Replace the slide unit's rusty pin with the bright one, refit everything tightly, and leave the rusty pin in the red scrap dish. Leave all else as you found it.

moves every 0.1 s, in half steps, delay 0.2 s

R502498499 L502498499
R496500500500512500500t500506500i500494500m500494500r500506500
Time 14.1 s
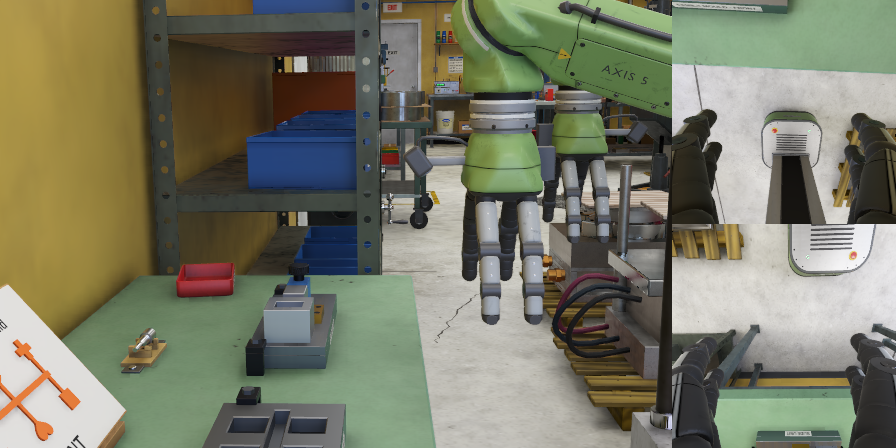C511 R580546515500600500496500400126t518426647i518574647m482574647r482426647e652504495 L538546433500600500504500600126t518574647i518426647m482426647r482574647e609499409

R485500501500530500500t500512500i500489500m500489500r500511500
R471500501500556500500i500489500m500489500r500511500
R459500502500578500500t500509499i500489499m500489499r500511499 L502500499
R449500505500592500500t500506500i500489500m500489500r500511500e448508512
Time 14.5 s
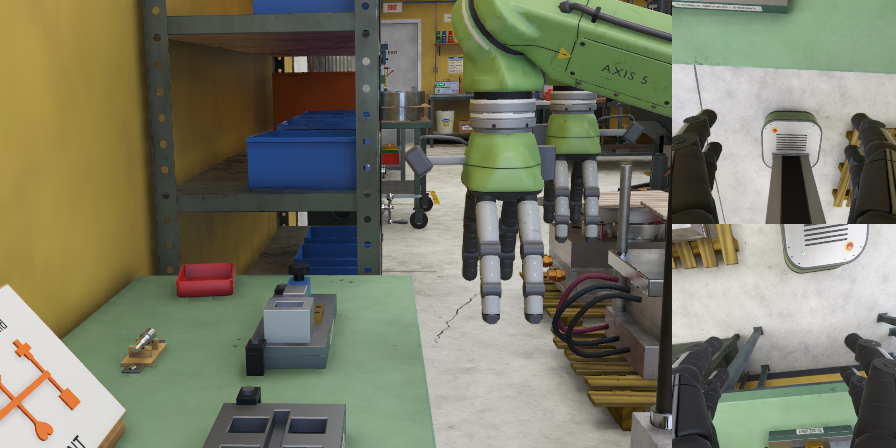C511 R577546515500600500473500404111t518437647i518564647m482564647r482436647e648505496 L538546433500600500504500600126t518574647i518426647m482426647r482574647e609499409

R447500506500600500500t500506500i500489500m500489500r500511500e448504512
R450500502501602502500t500506500i500488500m500488500r500512500e452504510 Le498500501
R457498499501602502500t500507500i500489500m500489500r500511500
R471494490499604503500t500507500i500489500m500489500r500511500e470500503
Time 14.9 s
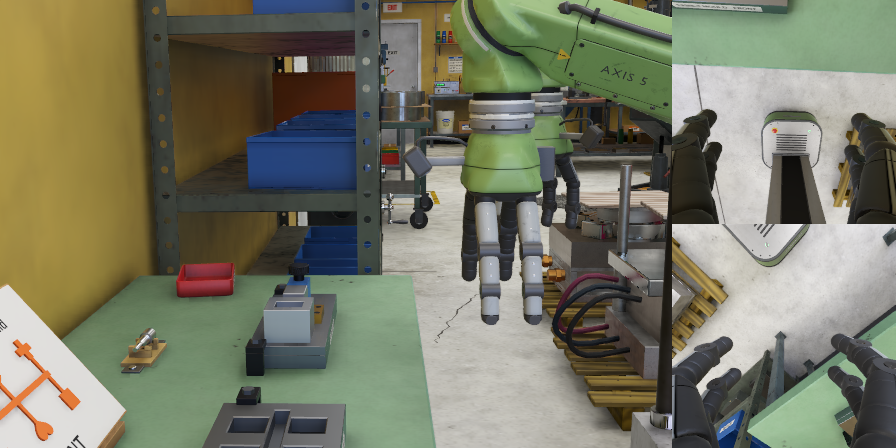C511 R565547517501600500416501445091t518444647i518551647m482551647r482449647e636506499 L537546433500600500504500600126t518574647i518426647m482426647r482574647e609499409

R487490482499604503500t500508500i500488500m500488500r500512500e487494500
R505486473500602500500t500508500i500488500m500488500r500512500e502492495
R520484464500602500500t500509500i500488500m500488500r500512500e520488490 Le498500501
R527482460500600500500t500509500i500488500m500488500r500512500e524494490
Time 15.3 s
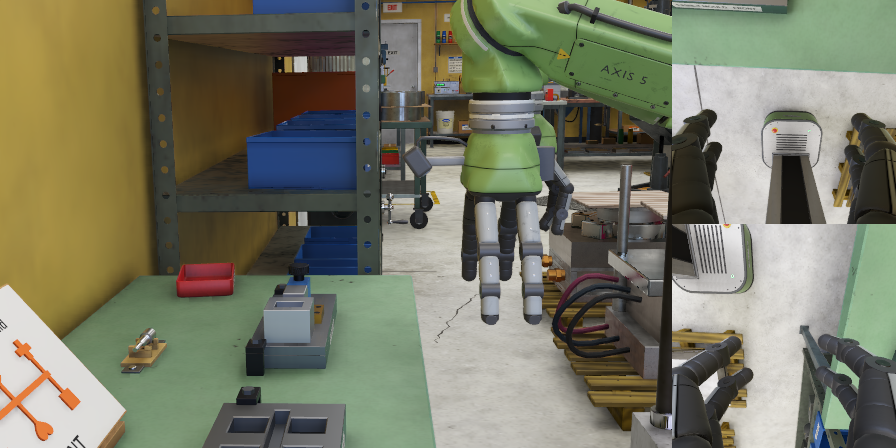C511 R561545513500600500402500518068t518454647i518538647m482538647r482462647e633506499 L538546433500600500504500600126t518574647i518426647m482426647r482574647e610498409

R530482461500594500500t500510500i500489500m500489500r500511500e522504491
R526486467500578500500t500512500i500494500m500494500r500506500e517508494
R518490478500554500500t500512500i500495500m500495500r500505500e512504497
R510494488500530500500t500512500e504500498
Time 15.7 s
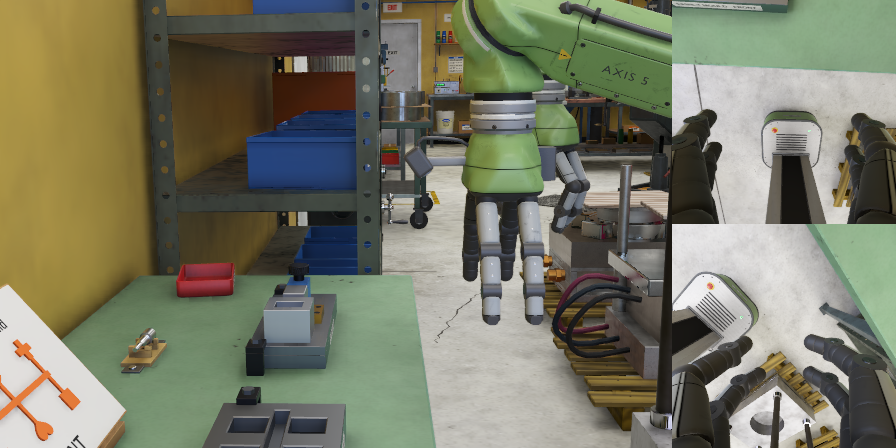C511 R567542505500600500435500576044t518465647i518525647m482525647r482475647e639506496 L538546433500600500504500600126t518574647i518426647m482426647r482574647e609499409

R505496496500512500500t500508498i500484496m500484496r500516496e500500500
R503498496t500502500i500499500m500499500r500501500
Rt500501500
hold
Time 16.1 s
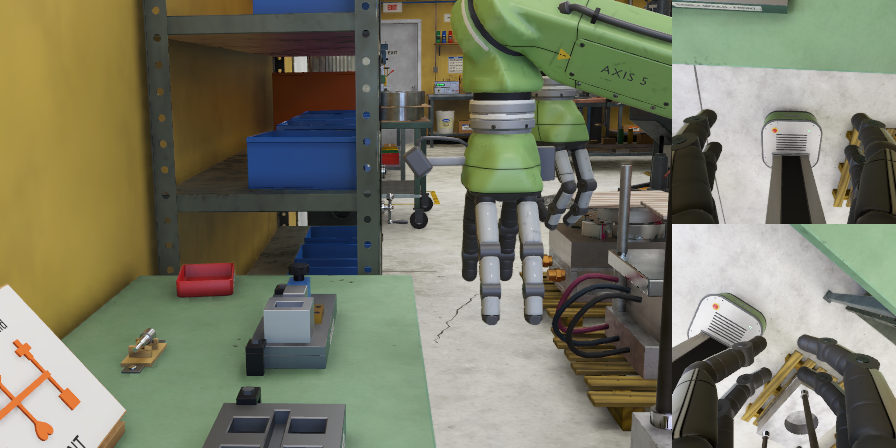C511 R568541504500600500446500584023t518477646i518516645m482516645r482484645e640506496 L537546433500600500504500600126t518574647i518426647m482426647r482574647e609499409

hold
hold
R504498500m500501500r500499500
hold
hold
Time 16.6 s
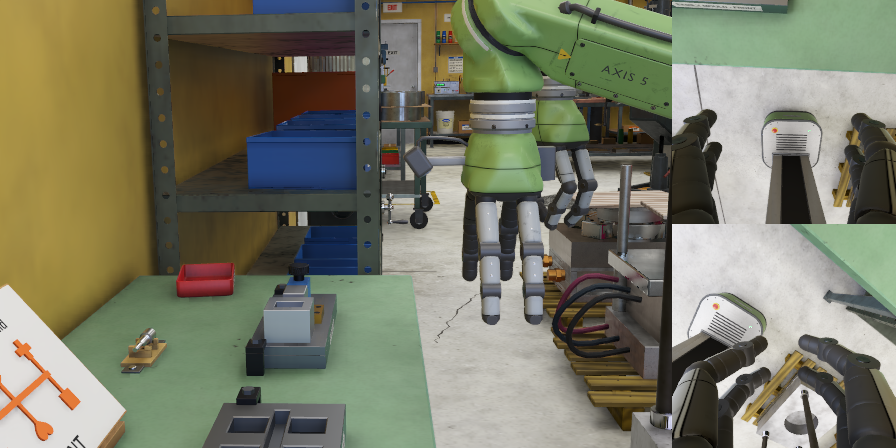C511 R568541504500600500446500584029t518477646i518522647m482522647r482478647e640506496 L538546433500600500504500600126t518574647i518426647m482426647r482574647e609499409

hold
B502500500
B508498500
B515496500
B523494501
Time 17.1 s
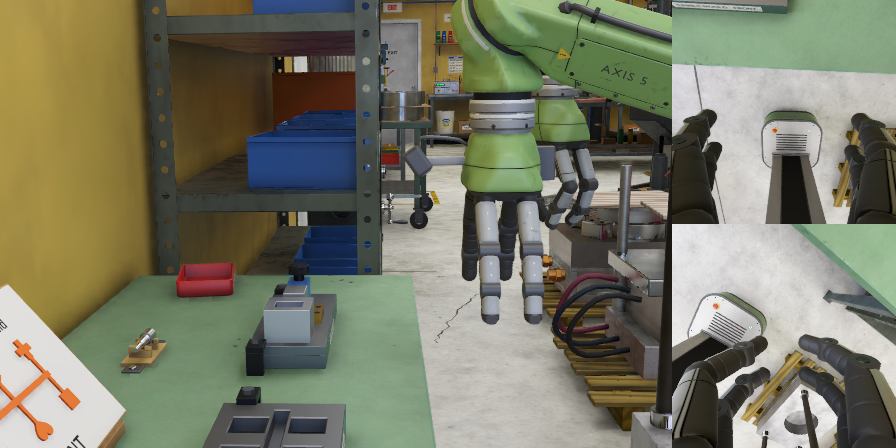C511 R567541504500600500446499584030t518477646i518522647m482523647r482477647e638506496 L537546433500600500504500600126t518574647i518426647m482426647r482574647e608499409

B530493501
B537492501
B543490501
B547489501
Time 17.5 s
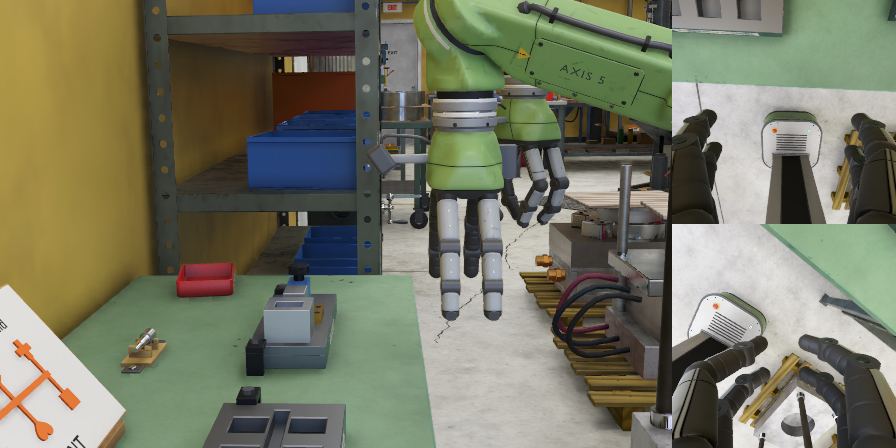C511 R555541507500600500446499584030t518477646i518522647m482523647r482477647e626506500 L525546436500600500504500600126t518574647i518426647m482426647r482574647e596499413

B550488501
B553488502
B555487502
B556487501
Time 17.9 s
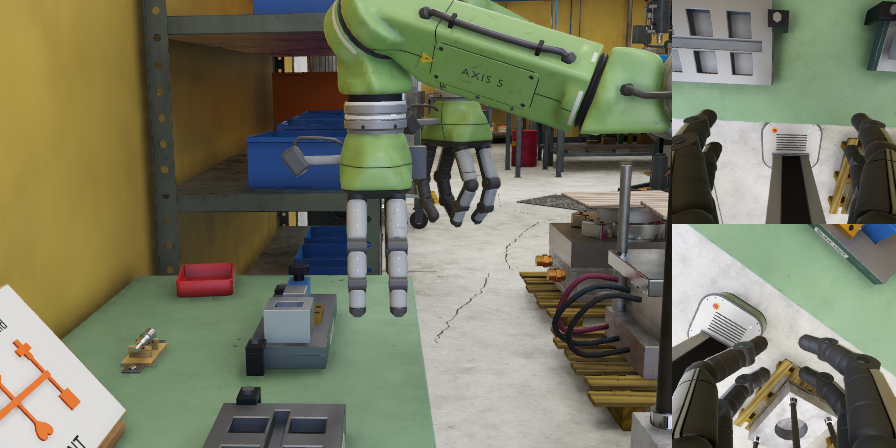C511 R533541513500600500445500584030t518477646i518522647m482523647r482477647e605506505 L503546442500600500504500600126t518574647i518426647m482426647r482574647e575499418

B555487501
B554487502
B551488502
B547489501
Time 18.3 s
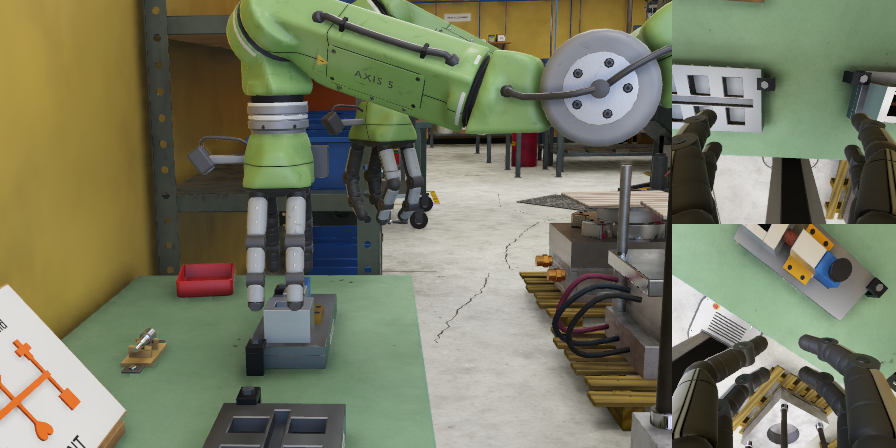C511 R509541519500600500445500584030t518477646i518522647m482523647r482477647e581506512 L479546448500600500503500600126t518574647i518426647m482426647r482574647e552499425

B542490501
B537491501
B531493501
B524495500
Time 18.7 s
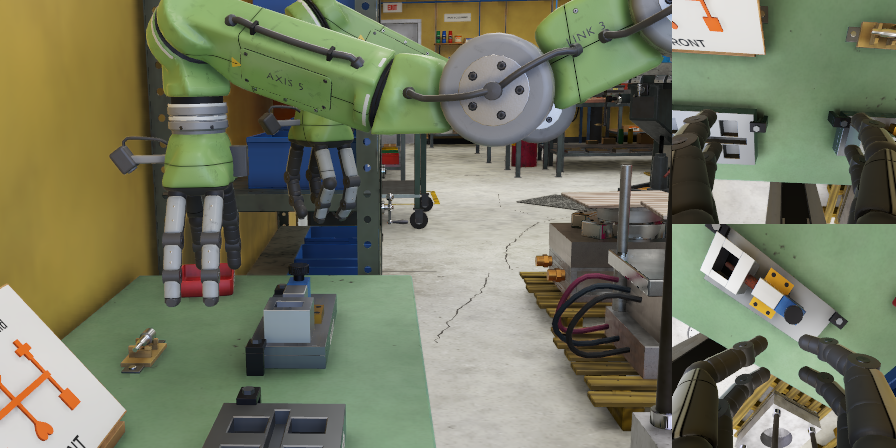C511 R490541524500600500445500583030t518477646i518522647m482523647r482477647e563506517 L461546452500600500503500600126t518574647i518426647m482426647r482574647e533499429

B516496500
B509498500
hold
hold
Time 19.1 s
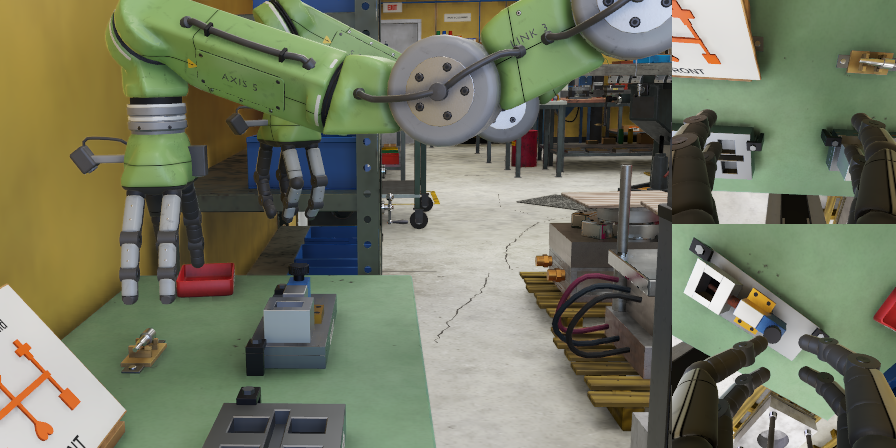C511 R482541525500600500445500583030t518477646i518522647m482523647r482477647e555506519 L453546454500600500503500600126t518574647i518426647m482426647r482574647e526499431

hold
hold
hold
hold
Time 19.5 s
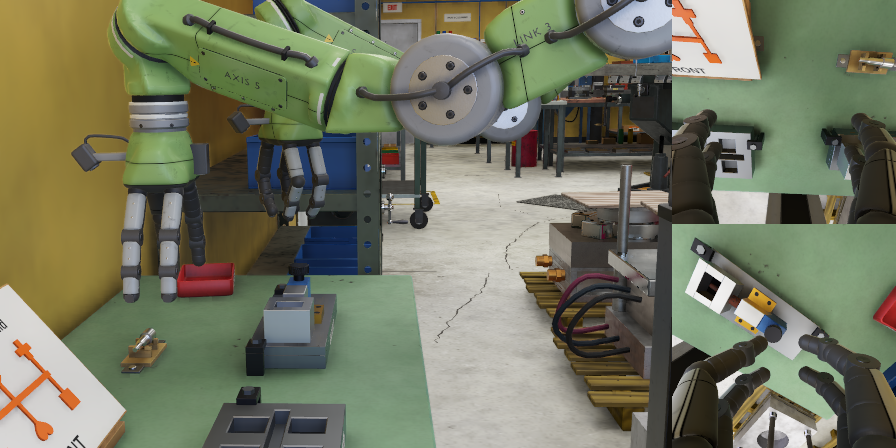C511 R483541525500600500445499583030t518477646i518522647m482523647r482477647e555506519 L454546454500600500503500600126t518574647i518426647m482426647r482574647e526499431

hold
hold
hold
R506512495
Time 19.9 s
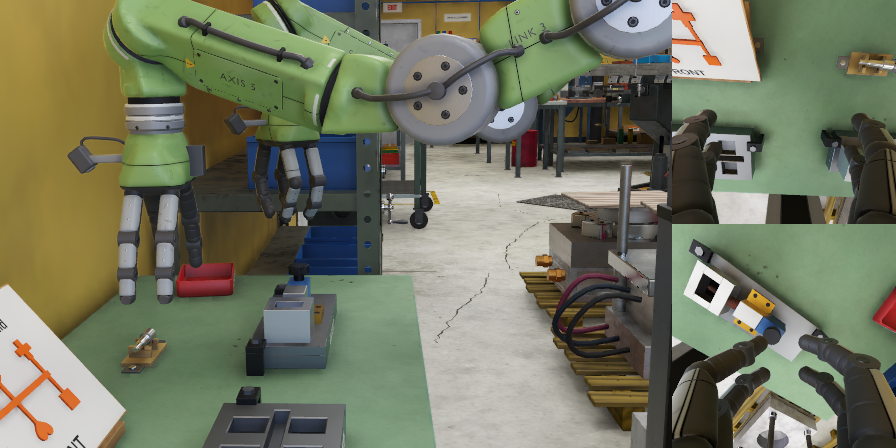C511 R482541525500600500445500583030t518477646i518522647m482523647r482477647e555506519 L453546454500600500503500600126t518574647i518426647m482426647r482574647e525499431

R508530489500498500500
R511546486500496500500
R513554485500496500500
R511554486500496500500
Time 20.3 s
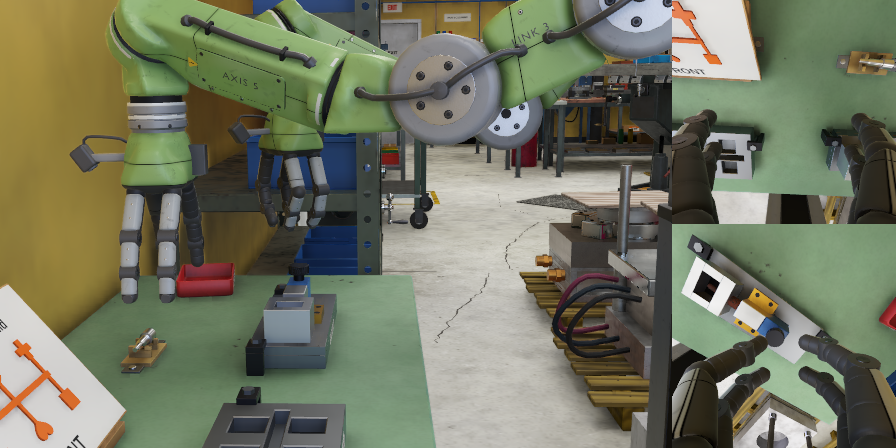C511 R484547523500600500444500583030t518477646i518522647m482523647r482477647e556510518 L453546454500600500503500600126t518574647i518426647m482426647r482574647e525499431

R508550489
R506540495
R504528498
R502514499
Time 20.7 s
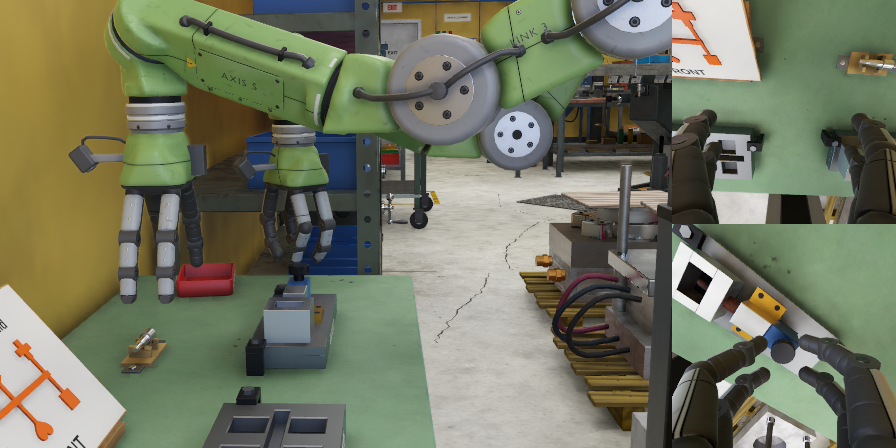C511 R485558521500600500442500582030t518477646i518522647m482523647r482477647e560516518 L453546454500600500503500600126t518574647i518426647m482426647r482574647e525499431

hold
hold
hold
R503500501500496500500t500502500i500497500m500497500r500503500
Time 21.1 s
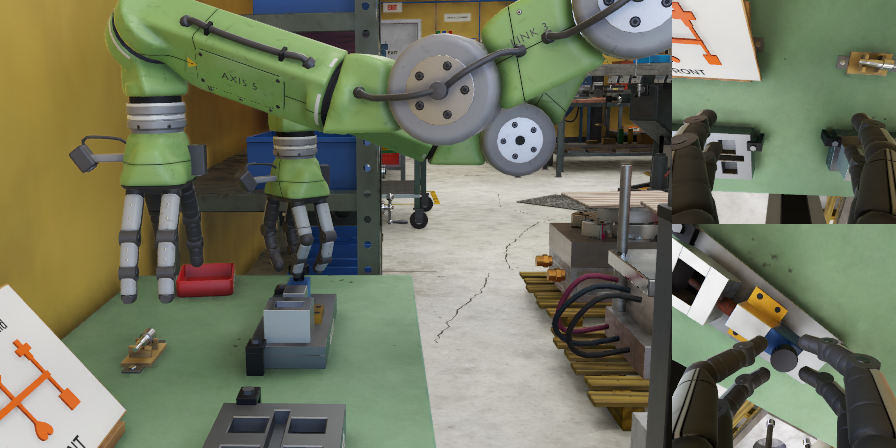C511 R485560521500600500442500582030t518477646i518522647m482523647r482477647e560517518 L453546454500600500503500600126t518574647i518426647m482426647r482574647e525499431

R503502501500492500500t500505500i500495500m500495500r500505500
R502504499498492501500i500495500m500495500r500505500
R502504499498492501500t500504500i500495500m500495500r500505500
R502502499500492500500t500504500i500495500m500495500r500505500
R502502499500492500500t500504500i500495500m500495500r500505500
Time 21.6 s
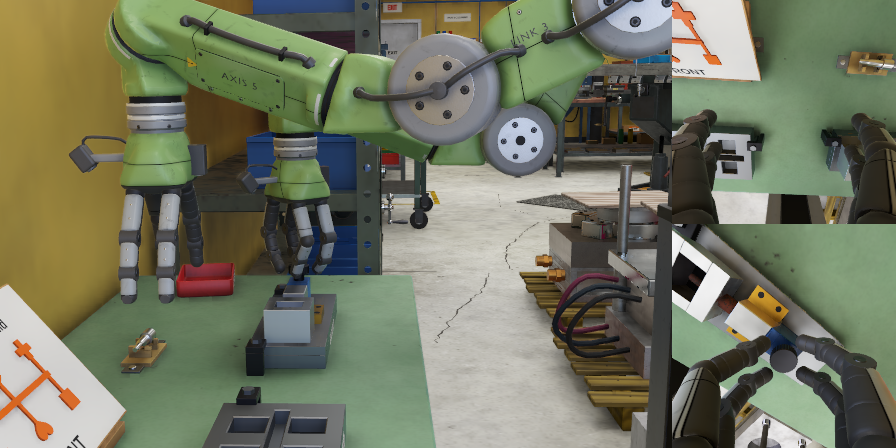C511 R485561521500600499438500579021t518481646i518518647m482519647r482481647e560517518 L453546454500600500503500600126t518574647i518426647m482426647r482574647e525499431

Rt500504500i500494500m500495500r500505500
Rt500504500i500494500m500494500r500506500
Rt500504500i500494500m500494500r500506500
R503498501500496500500t500504501i500494500m500494500r500506500
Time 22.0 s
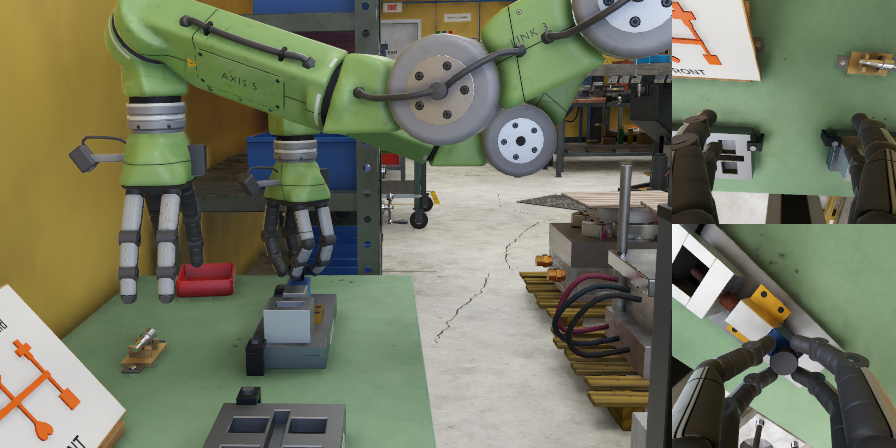C511 R485561521500600499435500576011t518486646i518512647m482513647r482487647e560517518 L453546454500600500503500600126t518574647i518426647m482426647r482574647e525499431

R502498499500476500500t500504500i500494499m500499499r500506499
R502500499500454500500i500495499m500500499r500506499
R502500499501424502500t500512494i500480490m500481490r500520490
R502498499501402502500t500521488i500467479m500468481r500533479
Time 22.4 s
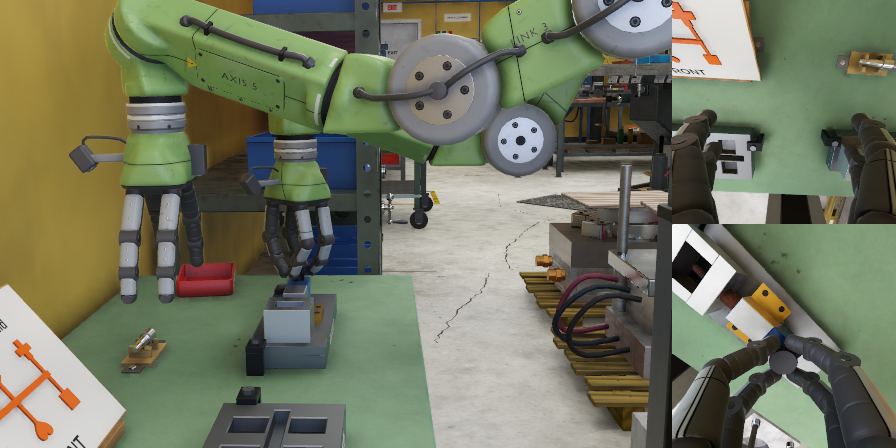C511 R485561522500600499426501567002t518490647i518509648m482509647r482490648e560517518 L453546454500600500503500600126t518574647i518426647m482426647r482574647e525499431

R502498499500392500500t499522486i500464475m500465478r500536475
R504496498500390500500t499523485i500461471m500465475r500538472
R504496498501390502500t499525483i500459468m500462471r500541468
R504496498501388502500t499527481i500456463m500459467r500544464
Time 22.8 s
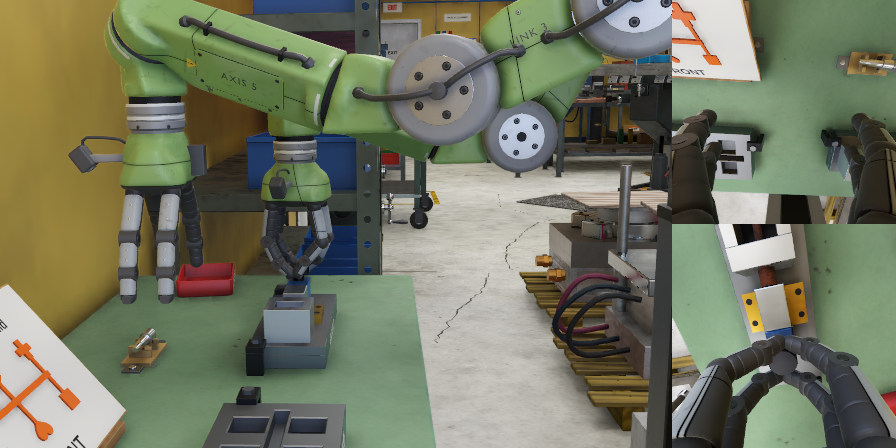C511 R485562522500600499400500503000t519495644i518506646m482504644r482494646e561515518 L453546454500600500503500600126t518574647i518426647m482426647r482574647e525499431

R504494500500388500500
R504494500500390500500
R504496500500390500500
R503496501501390502500
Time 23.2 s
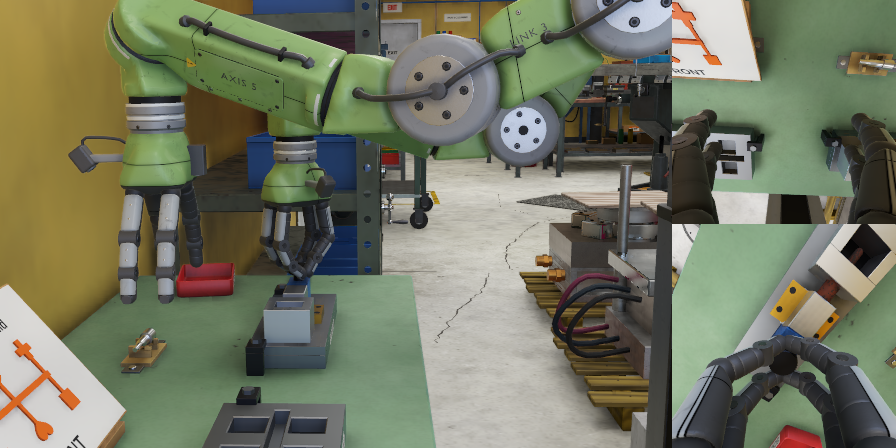C511 R485561521500600500430500428000t520496644i518506646m482504644r482494646e561513518 L453546454500600500503500600126t518574647i518426647m482426647r482574647e526499431

R503494501501390502500
R503494501500390500500
R503496501500390500500
R503496501501390502500
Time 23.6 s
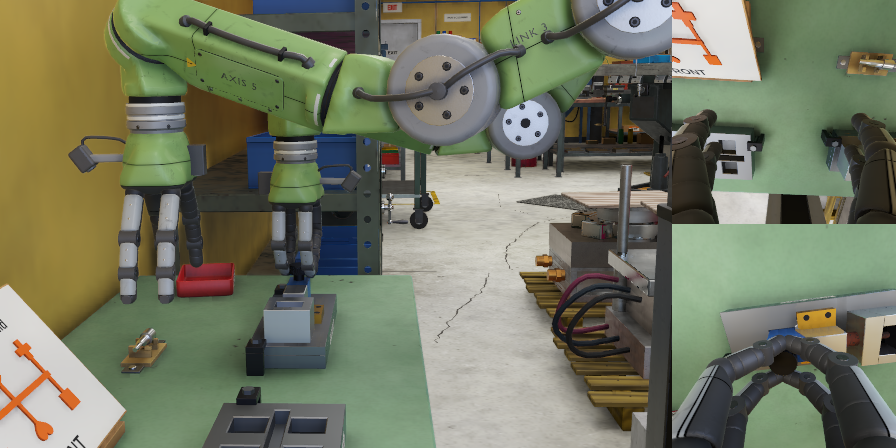C511 R485561521500600500505500400000t520496644i518505646m482504644r482494646e562510518 L453546454500600500503500600126t518574647i518426647m482426647r482574647e526499431

R503494501501390502500
R501494502501390502500
R501494502501390502500
R501494502501390502500
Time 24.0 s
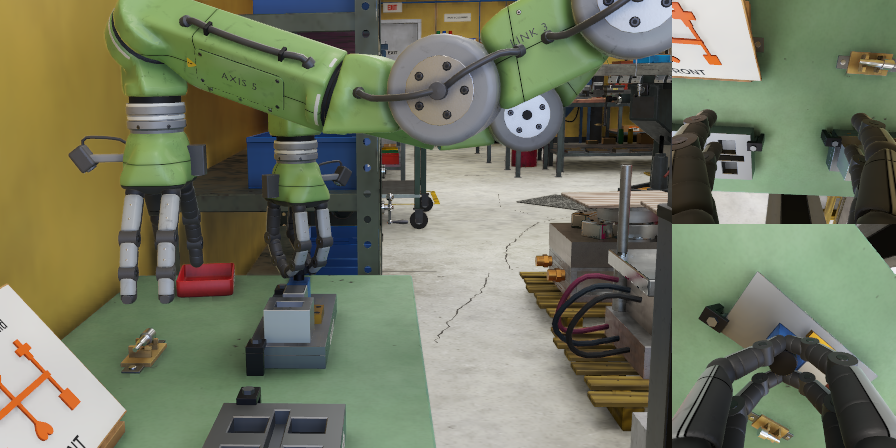C511 R486561521500600500576500435000t520496644i518505646m482503644r482494646e562508518 L453546454500600500503500600126t518574647i518426647m482426647r482574647e525499431

R501494502500388500500
R500494500500388500500
R500496500499390503500
R500494500499390503500
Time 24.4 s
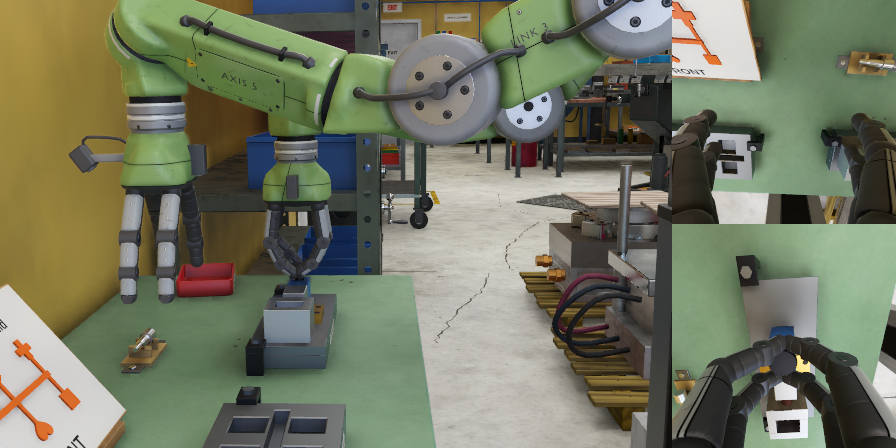C511 R486561521501600500599499512000t520496644i518505646m482503644r482494646e562505518 L453546454500600500503500600126t518574647i518426647m482426647r482574647e525499431

R500494500501390502500
R500496500501390502500e500478500 Le498502501
R499494498498390501500
R501494497498390501500
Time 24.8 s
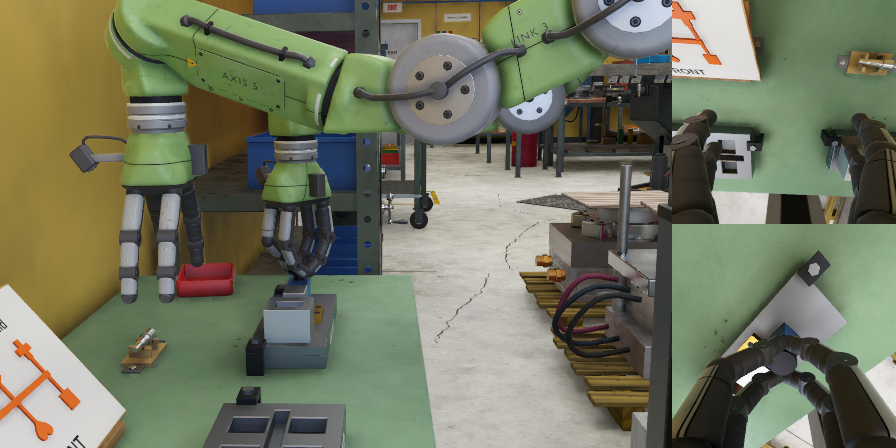C511 R486561522500600500560500580000t520496644i518505646m482503644r482494646e563502518 L453546454500600500503500600126t518574647i518426647m482426647r482574647e525499431

R501494497499390503500
R501494497501392502500
R501494497500412500500
R501496497500436500500
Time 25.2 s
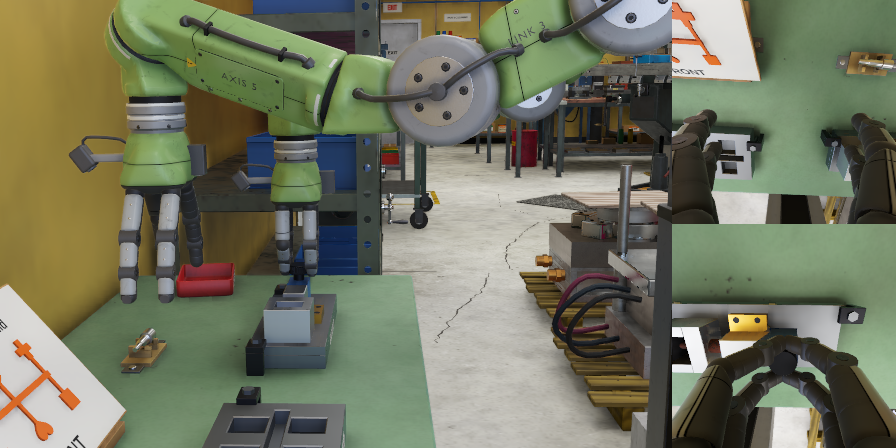C511 R485561522500600500482500598000t520496644i518505646m482503644r482494646e563498518 L453546454500600500503500600126t518574647i518426647m482426647r482574647e525499431

R503496496500466500500
hold
hold
R504496498i500457464m500460468r500543465
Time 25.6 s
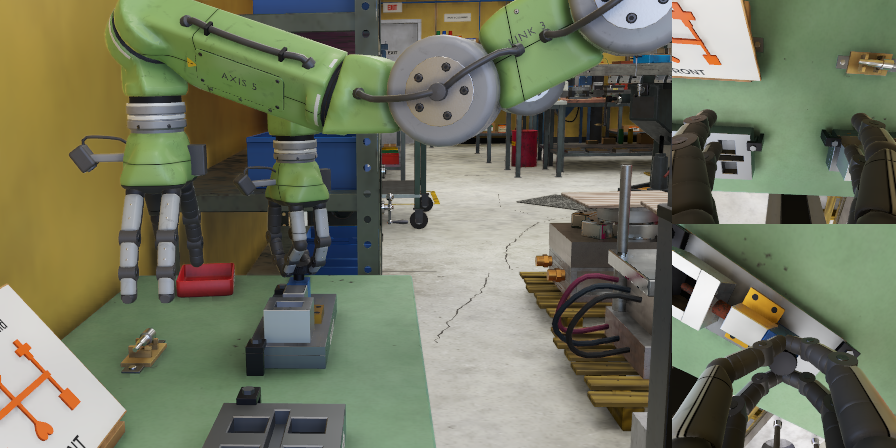C511 R485561522500600500445500584000t520496644i518505646m482503644r482494646e562497518 L453546454500600500503500600126t518574647i518426647m482426647r482574647e525499431

R504496498498500501500t499518488i500467476m500470479r500533476
Rt499501498i500490493m500493495r500510493
R504498498500504500500t499488503i500510500m500512502r500491500
R504498498500524500500t499487503i500512501m500514502r500489501
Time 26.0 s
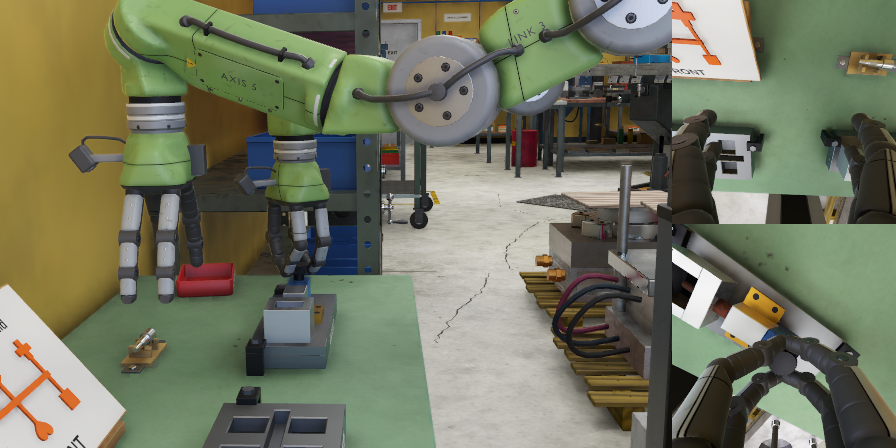C511 R485561522500600499445500584000t520496644i518506646m482504644r482494646e563497518 L453546454500600500503500600126t518574647i518426647m482426647r482574647e525499431

R504496498500548500500t499488503i500513501m500514503r500489501
R504496498500576500500t499491501i500512501m500512502r500490501
R502498499500596500500t500498500i500504500m500504500r500496500
R502500499502606499500i500500501r500499500
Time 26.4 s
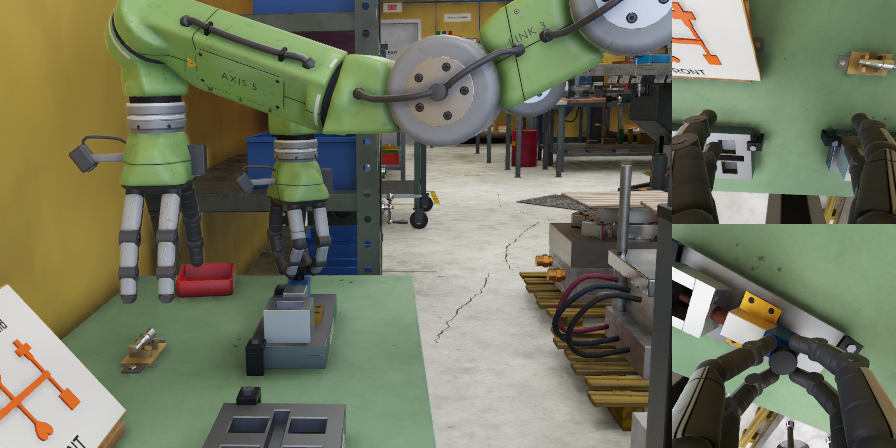C511 R486561522500600499468500595018t519483647i518517646m482516646r482484646e563499518 L453546454500600500503500600126t518574647i518426647m482426647r482574647e525499431

R502498499499610498500i500498500m500498500r500501500
R502498499500610500500t500501500i500498500
R500498500500608500500
R502498499500608500500
